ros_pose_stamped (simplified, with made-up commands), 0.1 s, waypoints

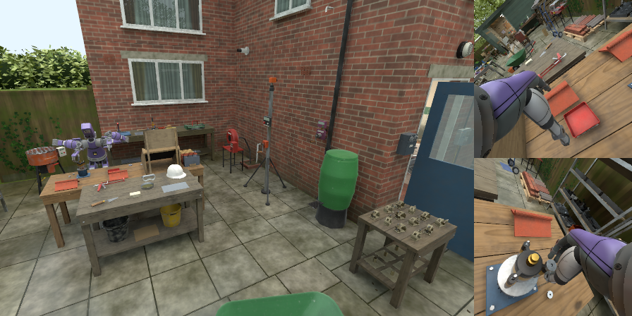R 499 -155 976, -1 0 -100, 76 -64 -1, 28, tips 15 25 124, 24 69 125, 6 69 125, -10 40 65. L 499 253 1097, 0 0 -100, -100 0 0, 72, tips 15 12 123, 15 -106 124, 6 -44 74, -10 -40 66. Base. Camera 4046 599 2097, -86 39 -34, 41 91 1
right_pose: {position: {x: 0.4992, y: -0.1555, z: 0.9757}, orientation: {x: -0.907, y: -0.422, z: 0.002, w: 0.003}}
right_gripper: {position: 0.0284}
right_thumb: {thumb_x: 0.0146, thumb_y: 0.0252, thumb_z: 0.1243}
right_index: {index_x: 0.0242, index_y: 0.0686, index_z: 0.1254}
right_middle: {middle_x: 0.0063, middle_y: 0.0687, middle_z: 0.1253}
right_ring: {ring_x: -0.0098, ring_y: 0.0402, ring_z: 0.0653}
left_pose: {position: {x: 0.4986, y: 0.2530, z: 1.0973}, orientation: {x: -0.707, y: 0.707, z: 0.000, w: 0.000}}
left_gripper: {position: 0.0719}
left_thumb: {thumb_x: 0.0152, thumb_y: 0.0123, thumb_z: 0.1230}
left_index: {index_x: 0.0154, index_y: -0.1056, index_z: 0.1238}
left_middle: {middle_x: 0.0061, middle_y: -0.0437, middle_z: 0.0740}
left_ring: {ring_x: -0.0098, ring_y: -0.0404, ring_z: 0.0660}
base: {forward: 0.0000, left: 0.0000, turn_left: 0.000}

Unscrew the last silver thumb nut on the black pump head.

right_pose: {position: {x: 0.4992, y: -0.1553, z: 0.9756}, orientation: {x: -0.994, y: -0.106, z: 0.002, w: 0.000}}
right_gripper: {position: 0.0279}
right_thumb: {thumb_x: 0.0146, thumb_y: 0.0275, thumb_z: 0.1243}
right_index: {index_x: 0.0237, index_y: 0.0661, index_z: 0.1254}
right_middle: {middle_x: 0.0063, middle_y: 0.0662, middle_z: 0.1253}
right_ring: {ring_x: -0.0098, ring_y: 0.0401, ring_z: 0.0653}
left_pose: {position: {x: 0.4984, y: 0.2532, z: 1.0981}, orientation: {x: -0.707, y: 0.707, z: 0.000, w: 0.000}}
left_gripper: {position: 0.0710}
left_thumb: {thumb_x: 0.0151, thumb_y: 0.0120, thumb_z: 0.1231}
left_index: {index_x: 0.0157, index_y: -0.1057, index_z: 0.1242}
left_middle: {middle_x: 0.0061, middle_y: -0.0437, middle_z: 0.0739}
left_ring: {ring_x: -0.0098, ring_y: -0.0404, ring_z: 0.0659}
base: {forward: 0.0003, left: -0.0005, turn_left: 0.000}
